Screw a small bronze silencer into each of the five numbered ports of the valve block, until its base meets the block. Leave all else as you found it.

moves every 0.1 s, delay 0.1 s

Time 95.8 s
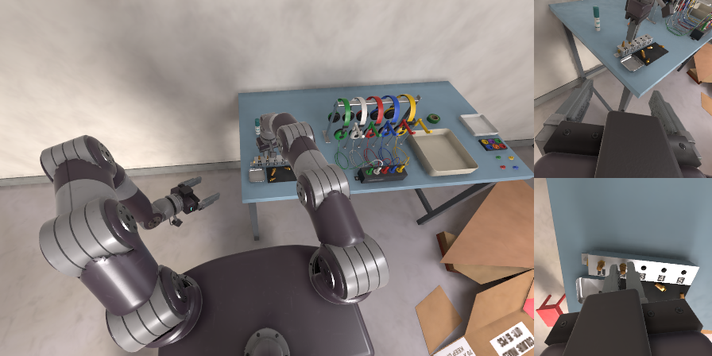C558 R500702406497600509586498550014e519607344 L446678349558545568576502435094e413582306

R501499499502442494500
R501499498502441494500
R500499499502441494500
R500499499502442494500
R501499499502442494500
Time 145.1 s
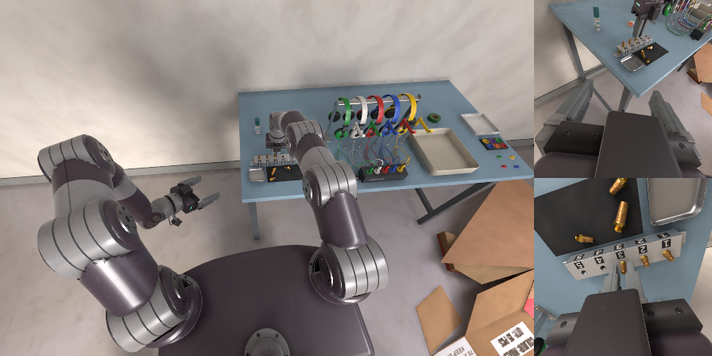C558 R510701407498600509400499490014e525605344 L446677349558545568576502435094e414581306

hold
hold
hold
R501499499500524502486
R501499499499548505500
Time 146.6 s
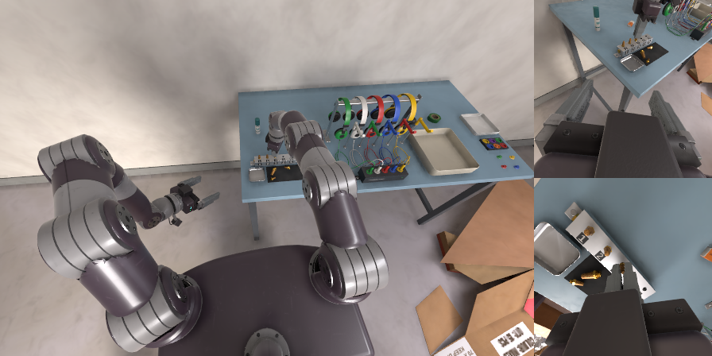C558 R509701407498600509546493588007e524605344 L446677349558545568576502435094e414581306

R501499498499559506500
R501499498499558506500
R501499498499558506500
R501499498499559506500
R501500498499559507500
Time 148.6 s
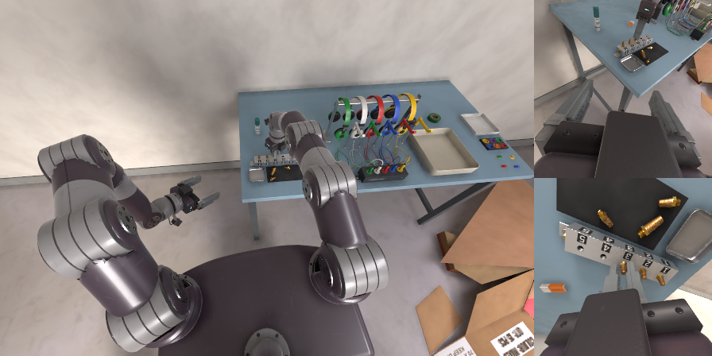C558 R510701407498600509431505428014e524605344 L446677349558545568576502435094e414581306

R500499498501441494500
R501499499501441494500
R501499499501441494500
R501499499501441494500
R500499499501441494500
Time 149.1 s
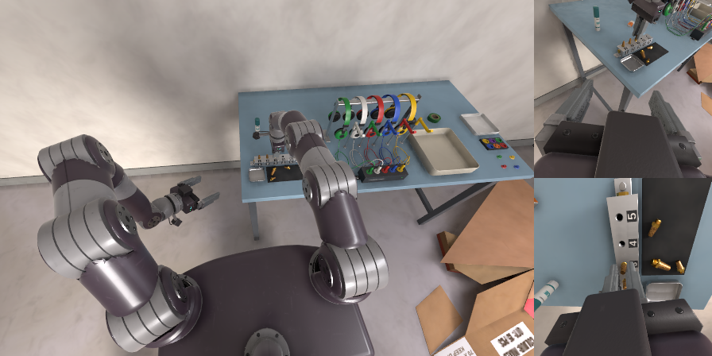C558 R510701407498600510531510405014e524605344 L446677349558545568576502435094e414581306

R500499499501442494500
R500499499501442494500
R501499499501442494500
R501499499501441494500
R501499499501441494500
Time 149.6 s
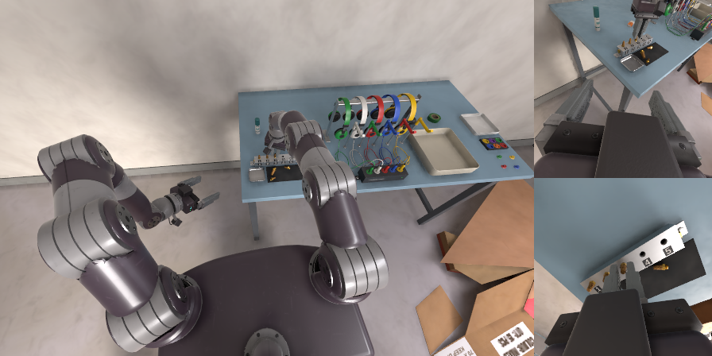C558 R510701407498600509600502493014e524605345 L446677349558545568576502435094e414581306

R500499499502442494500
R500499499502441494500
R501498498501441494500
R501498499501442494500
R501499499501441494500
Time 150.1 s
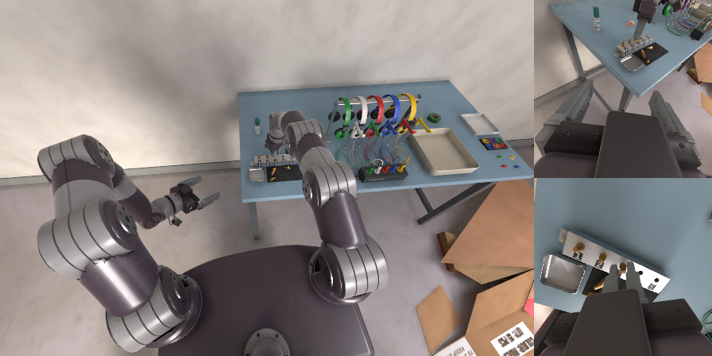C558 R510701407498600509563494577014e524605345 L446677349558545568576502435094e414581306

R500500499501442494500
R500499499502441494500
R500499499502441494500
R501499499501442494500
R501499499501442494500
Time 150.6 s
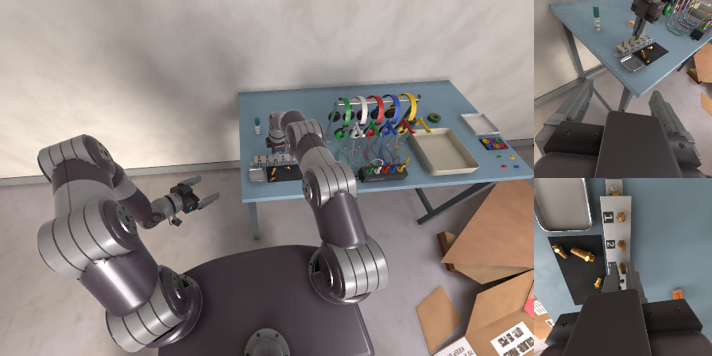C558 R509701407498600509462491592014e524605345 L446677349558545568576502435094e414581306

R501498499502442494500
R501499499502441494500
R500499499501441494500
R500499499501446495500
R500499499501465497500
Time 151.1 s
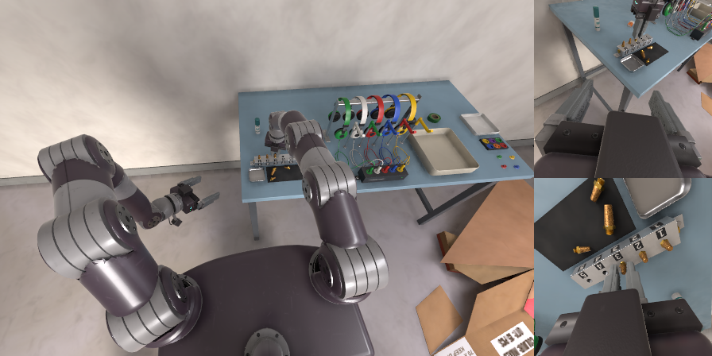C558 R509701407498600509401497512014e524605345 L446677349558545568576502435094e414581306

R501499499
hold
hold
R501499499500524502486
R501499499499547505500
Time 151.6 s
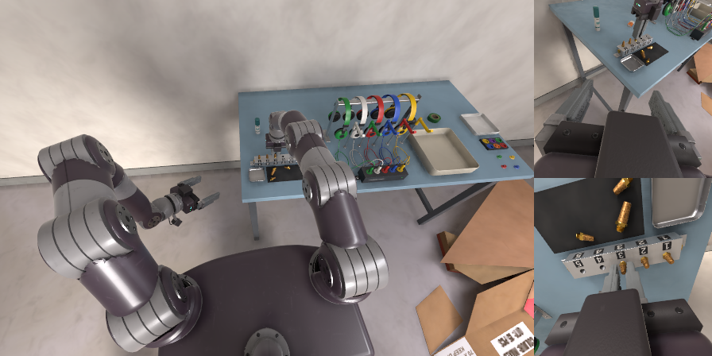C558 R509701407498600509400499493014e524605345 L446677349558545568576502435094e414581306

R500499499499558506500
R501499499499559506500
R501499499499559506500
R501499499499559506500
R501499499499559507500
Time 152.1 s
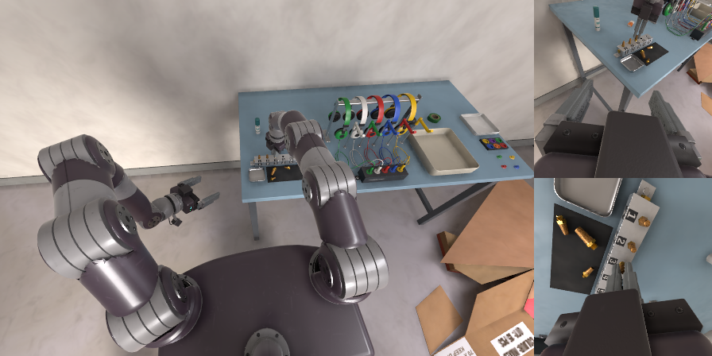C558 R510701407499600509454491588007e524605345 L446677349558545568576502435094e414581306

R501499499499558507500
R501499499499558506500
R501499499499559506500
R501499498499559506500
R501499498499559506500
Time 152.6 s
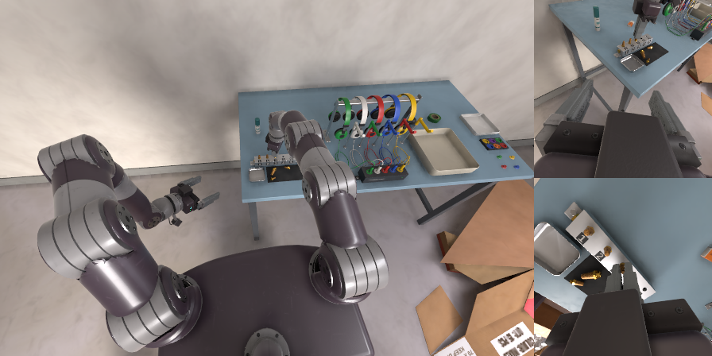C558 R509701407498600509556493583007e525605345 L446677349558545568576502435094e414581306

R501499498499559506500
R501499498499558506500
R501499498499559506500
R501499498499559506500
R501500498499558507500
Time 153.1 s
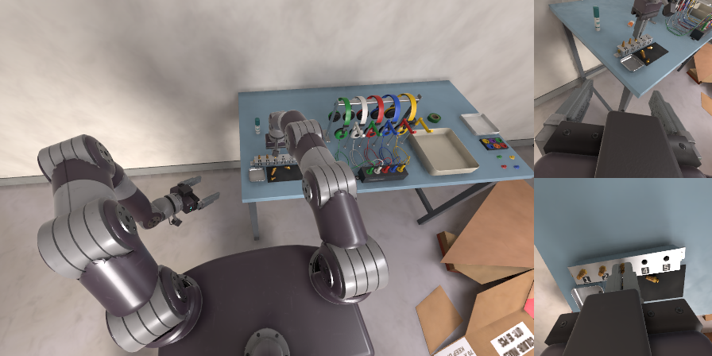C558 R509701407499600510600501501007e524605344 L446677349558545568576502435094e414581306

R501500498499558507500
R501500498498559507500
R501500498498559507500
R501500498499558507500
R501500498499559506500
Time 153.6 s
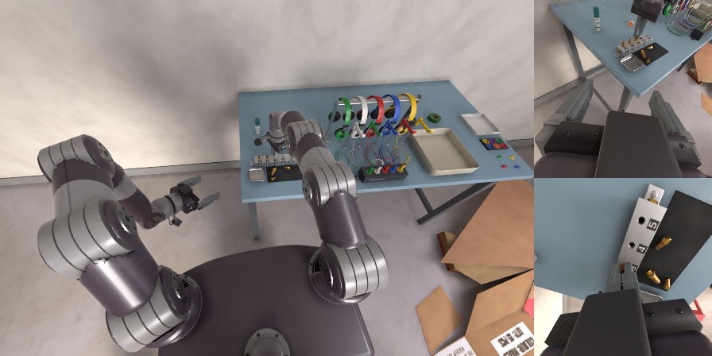C558 R510701407498600509540509409007e525605345 L446677349558545568576502435094e414581306

R501500498499559506500
R501500498499558506500
R501500498499558506500
R501500499499559506500
R501500499499559506500
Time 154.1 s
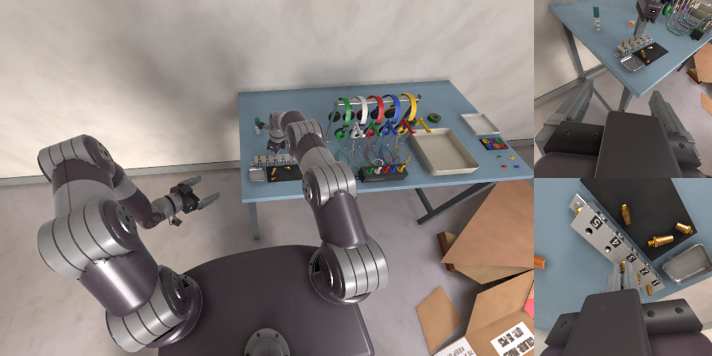C558 R510701407498600509447507415007e525605345 L446677349558545568576502435094e414581306

R501500498500551505510
R501500498500512501507
R501499499501468497500
R500498500501445494500
R500499499501442494500
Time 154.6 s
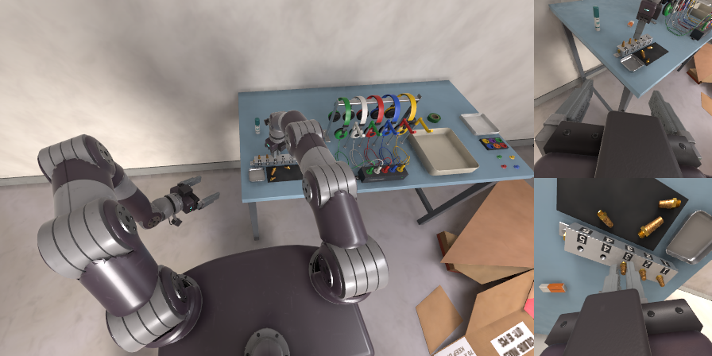C558 R510701407498600509439506421014e524605345 L446677349558545568576502435094e414581306

R500499499501442494500
R501499499502441494500
R501499499502441494500
R501499499501441494500
R500499499501442494500
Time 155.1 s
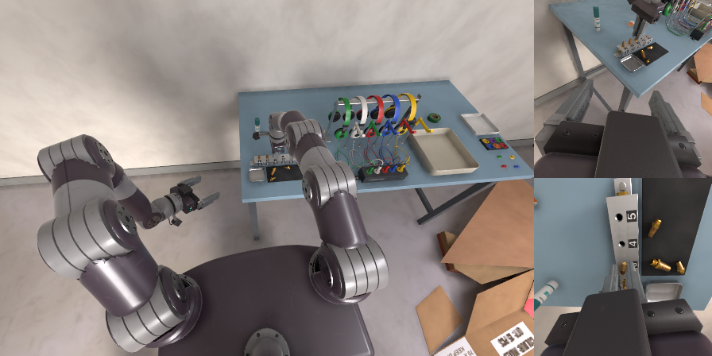C558 R510701407498599510531510405014e524605345 L446677349558545568576502435094e414581306

R500499499501441494500
R501499499501442494500
R501498499501442494500
R501499499501441494500
R500499499501441494500
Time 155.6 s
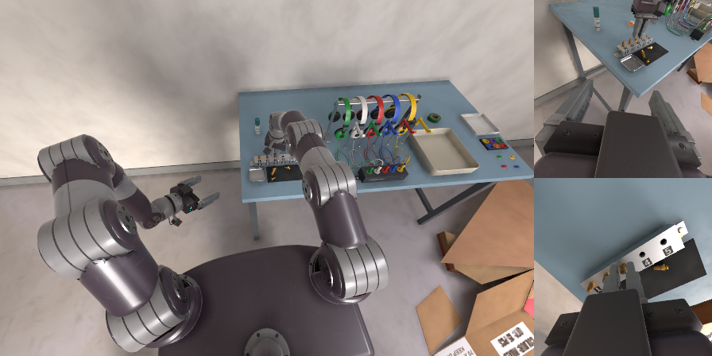C558 R510701407498600510600503493014e524605345 L446677349558545568576502435094e414581306

R500499498501442494500
R500499498501441494500
R501499499501441494500
R501499499502441494500
R501499499502442494500
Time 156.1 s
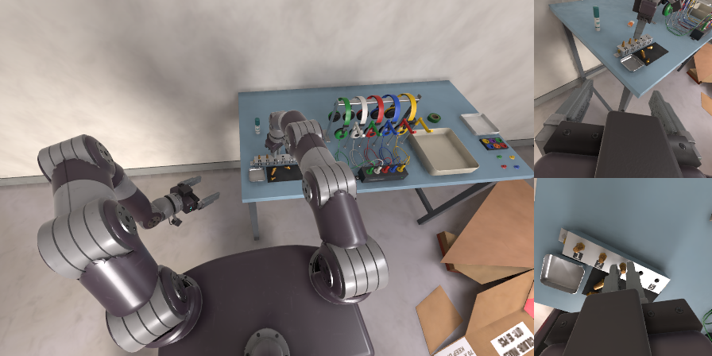C558 R510701407498600509563494577014e524605345 L446677349558545568576502435094e414581306

R500499499501441494500
R500499499501441494500
R501499499502441494500
R501499499502442494500
R501499499502441494500
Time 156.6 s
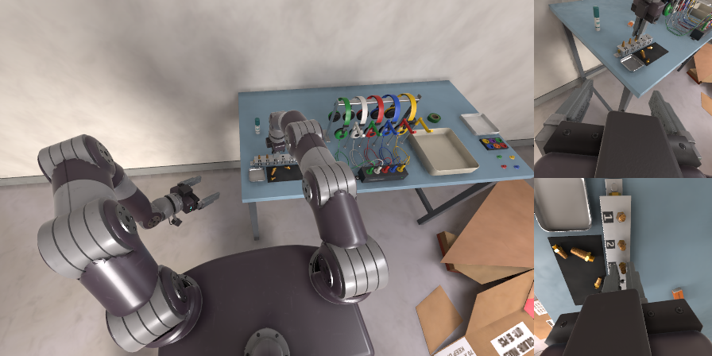C558 R510701407498600509453491588014e524605345 L446677349558545568576502435094e414581306

R500499499501441494500
R501499499501442494500
R500499499502441494500
R501499499502446495500
R501499498501465496500
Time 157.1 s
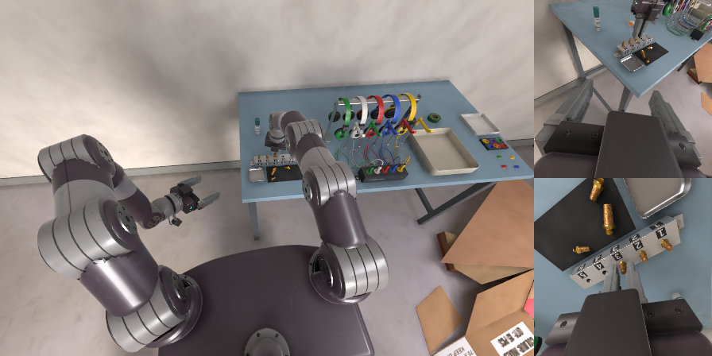C558 R509701407498600510400498502014e524605345 L446677349558545568576502435094e414581306

hold
R500499499500498500500
hold
hold
R501499499500524503486
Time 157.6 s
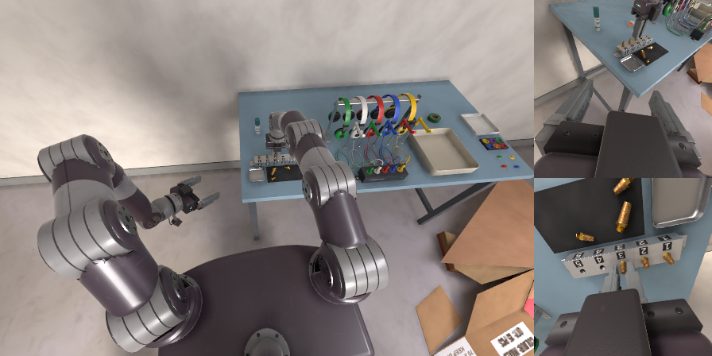C558 R510701407498600509401499490014e524605345 L446677349558545568576502435094e414581306

R500499499499548505500
R501499499499558506500
R501499499499558506500
R501499499499559506500
R501499499499559506500
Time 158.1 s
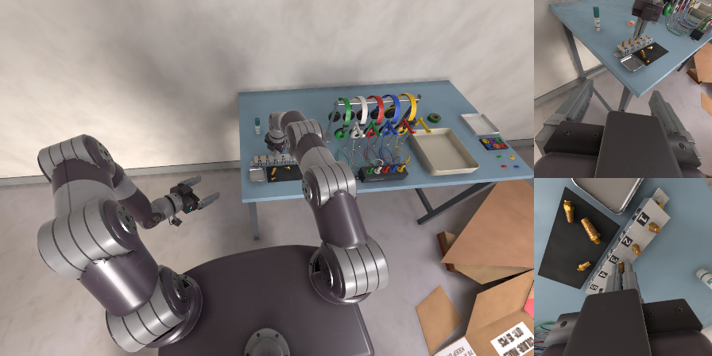C558 R510701407499600510436492576007e524605345 L446677349558545568576502435094e414581306

R501499499499559507500
R501499499499558507500
R501499499499559506500
R501499498499559506500
R501499498499559506500
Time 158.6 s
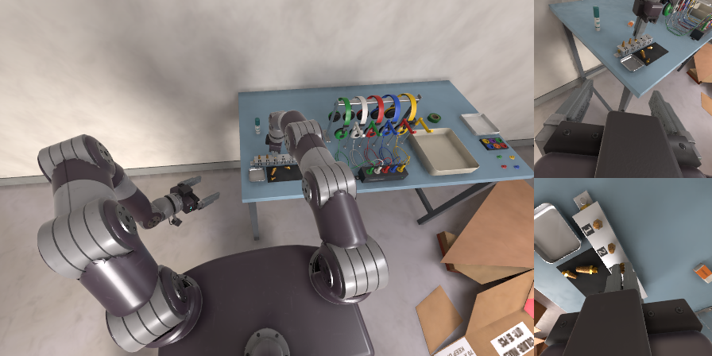C558 R509701407499600509527492596007e524605345 L446677349558545568576502435094e414581306

R501499498499558506500
R501499498499558506500
R501499498499559506500
R501499498499559506500
R501500498499558506500
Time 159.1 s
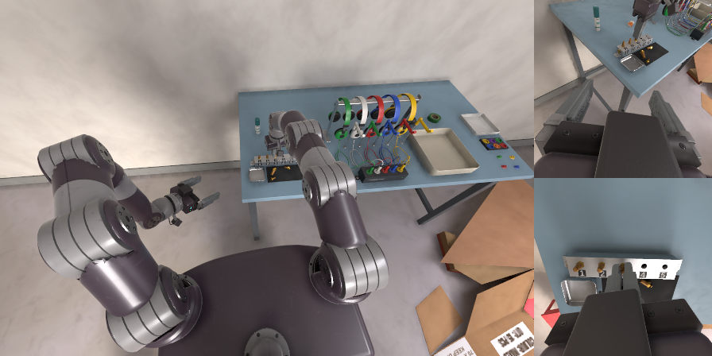C558 R509701407499600510599500512007e524605345 L446677349558545568576502435094e414581306

R501500498499558507500
R501500498499559507500
R501500498498559507500
R501500498498559507500
R501500498499559507500
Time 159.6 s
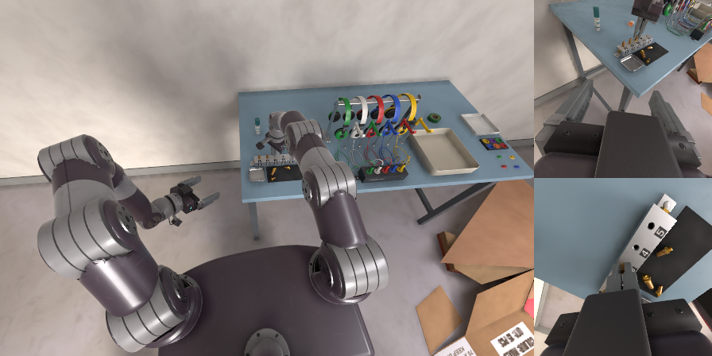C558 R510701407499600509566508426007e524605345 L446677349558545568576502435094e414581306

R501500498500558506500
R501500498499558506500
R501500498499558506500
R501500498499559506500
R501500498499559506500
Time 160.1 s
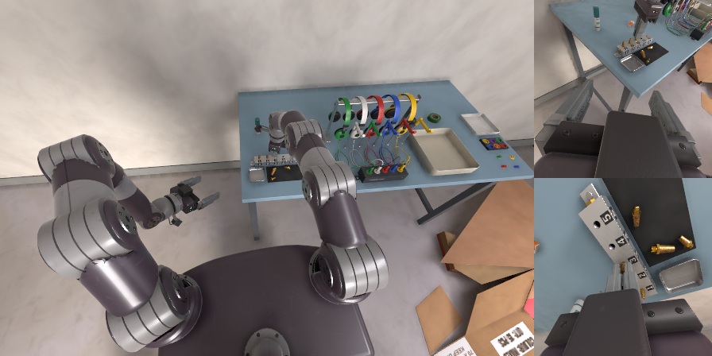C558 R510701407498600509456508411007e524605345 L446677349558545568576502435094e414581306

R501500499499558506500
R501500499499551505510
R501500498500512501507
R501500499501469497500
R500499499502445495500
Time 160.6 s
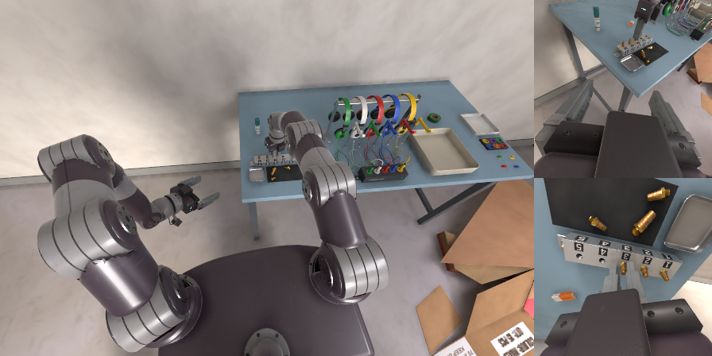C558 R510701407498600509418504444014e524605345 L446677349558545568576502435094e414581306

R500498499502441494500
R500498499501441494500
R500498499501441494500
R501499499501442494500
R501499499501442494500
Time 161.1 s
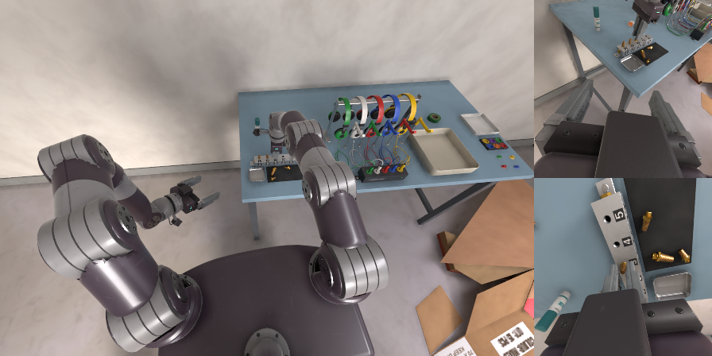C558 R509701407498600510510510401014e524605345 L446677349558545568576502435094e414581306

R501499499501442494500
R501499499501441494500
R501499499501441494500
R500499499501441494500
R500499498501442494500
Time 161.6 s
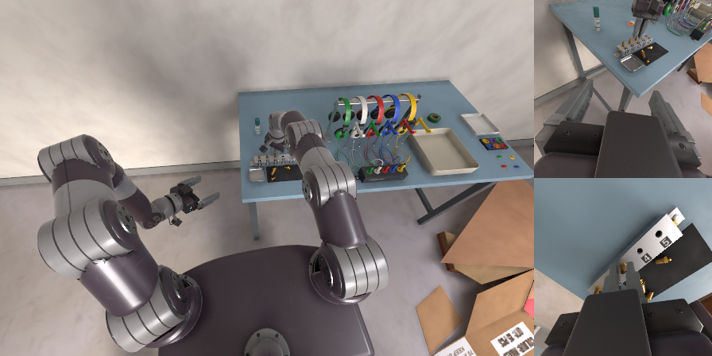C558 R510701407498600509592505461014e524605345 L446677349558545568576502435094e414581306

R500499498501441494500
R501499499501442494500
R501499499501442494500
R501499499501441494500
R501499499501441494500
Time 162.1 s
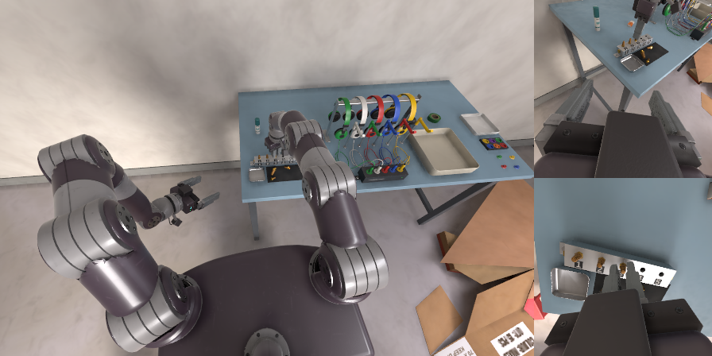C558 R509701407498600509578496562014e524605345 L446677349558545568576502435094e414581306

R501499499502442494500
R500499499502442494500
R500499499501441494500
R500499499501442494500
R501500499501442494500
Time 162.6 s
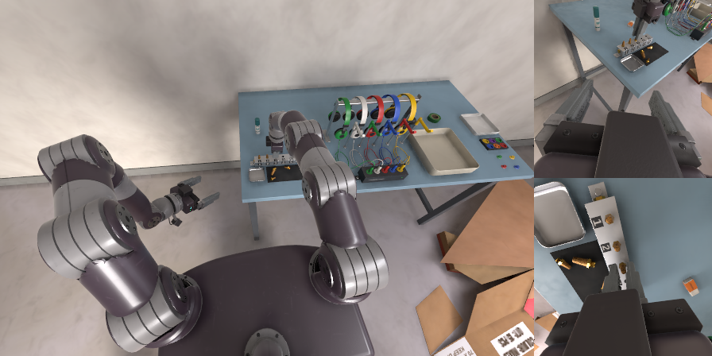C558 R509701407498600509473491596014e524605345 L446677349558545568576502435094e414581306

R501499499501441494500
R501499499501441494500
R500499499502442494500
R500499499502442495500
R501498499501446495500
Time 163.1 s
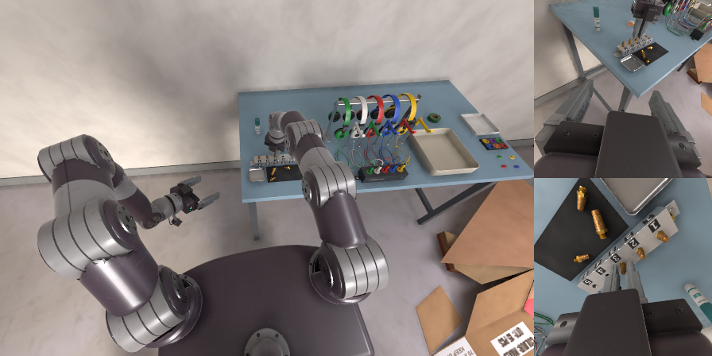C558 R509701407498600510402496521014e524605345 L446677349558545568576502435094e414581306

R501499499501465497500
R500499499501486499500
R501499498500498500500
hold
hold
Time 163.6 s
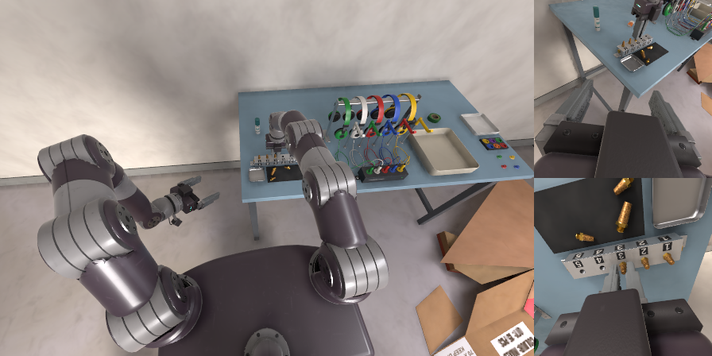C558 R510701407498600509401499490014e525605345 L446677349558545568576502435094e414581306

R500499499500524502486
R500499499499548505500
R501499499499558506500
R501499499499558506500
R501499499499559506500
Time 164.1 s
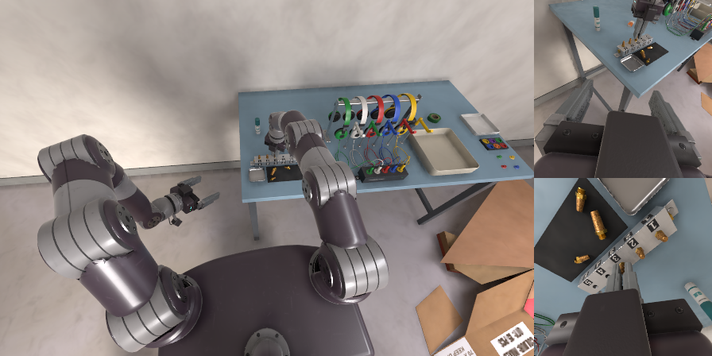C558 R510701407498600510421493561007e524605345 L446677349558545568576502435094e414581306

R501499499499559506500
R501500499499559507500
R501500499499558507500
R502500499499559506500
R502500499499559506500
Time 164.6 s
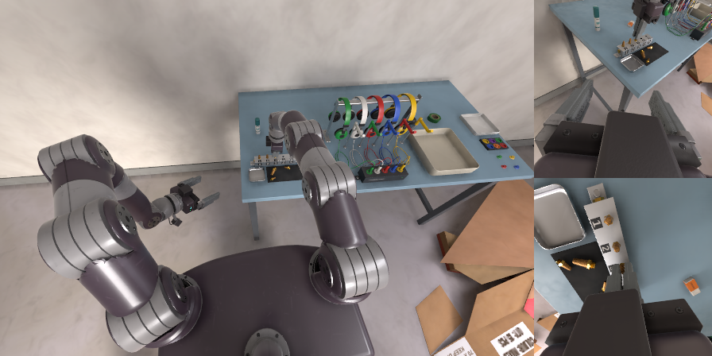C558 R509701407498600509517491598007e524605345 L446677349558545568576502435094e414581306

R502500498499558506500
R502500498499558506500
R501500498499559506500
R501500498498559506500
R501500498498559506500
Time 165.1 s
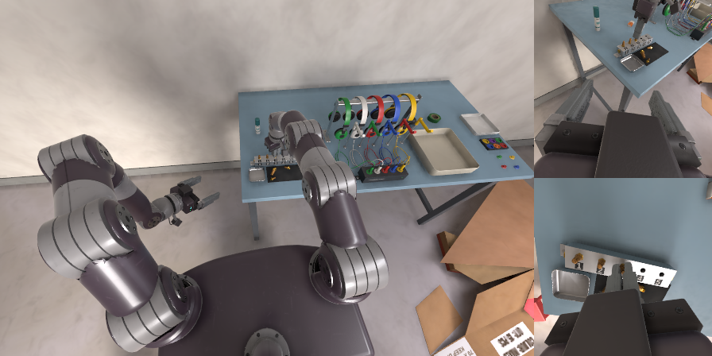C558 R509701407498599510590497543007e524605345 L446677349558545568576502435094e414581306

R501500498499559507500
R501500498499558506500
R501500498499558507500
R501500498499559507500
R501500498499559507500
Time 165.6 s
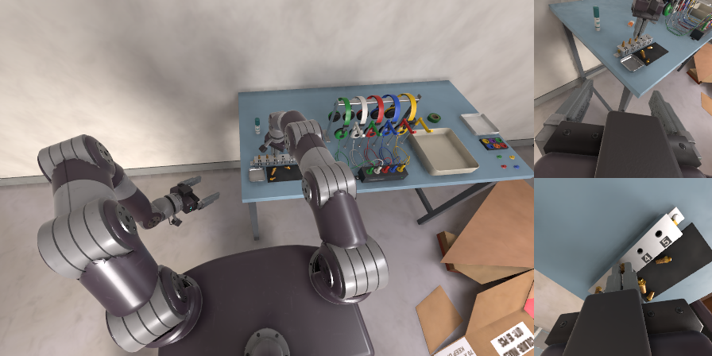C558 R510701407498599510574508433007e524605345 L446677349558545568576502435094e414581306

R500500498498559507500
R500500498499559507500
R500500498499558506500
R500500498499559506500
R500500498499558506500
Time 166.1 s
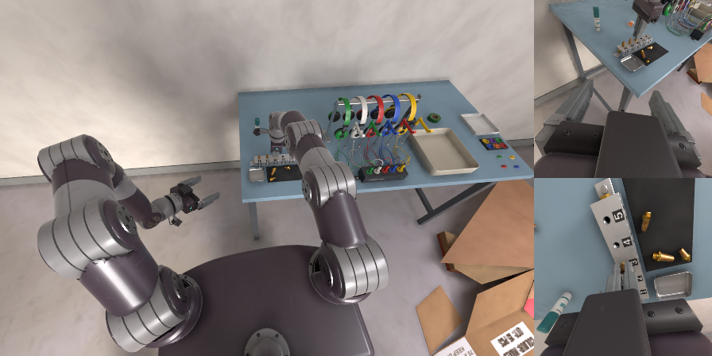C558 R510701407498600509477508403007e524605345 L446677349558545568576502435094e414581306

R500500499500559506500
R500500499499559506500
R500500499499551506510
R501500499500511502507
R501499500501468497500
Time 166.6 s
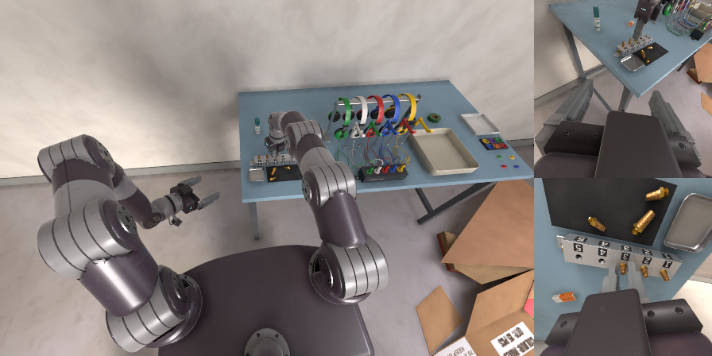C558 R510702407498600509414503450014e525605345 L446677349558545568576502435094e414581306

R500498499502446494500
R500499499502441494500
R500499499501441494500
R501499499501442494500
R501499499501441494500
